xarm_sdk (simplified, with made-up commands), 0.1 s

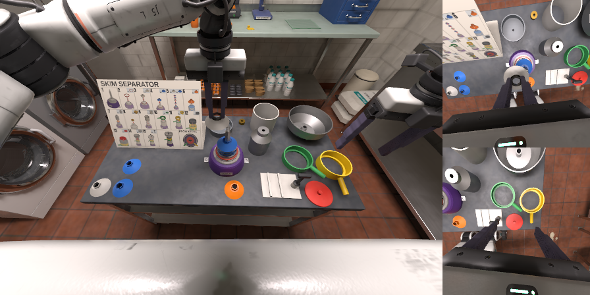R 386 -400 249, 0 0 -100, -21 -98 0, 104. L 487 12 285, -1 0 -100, 0 -100 0, 24. Base. Camera 143 0 588, 58 0 -81, 0 -100 0
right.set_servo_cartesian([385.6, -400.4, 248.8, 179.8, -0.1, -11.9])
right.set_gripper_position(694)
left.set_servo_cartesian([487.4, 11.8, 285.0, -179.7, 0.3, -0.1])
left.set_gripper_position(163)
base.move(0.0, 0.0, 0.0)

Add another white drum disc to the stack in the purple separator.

right.set_servo_cartesian([385.7, -400.2, 249.1, 179.9, -0.1, -11.9])
left.set_servo_cartesian([489.2, -20.2, 278.0, -179.7, -0.2, -1.6])
left.set_gripper_position(123)
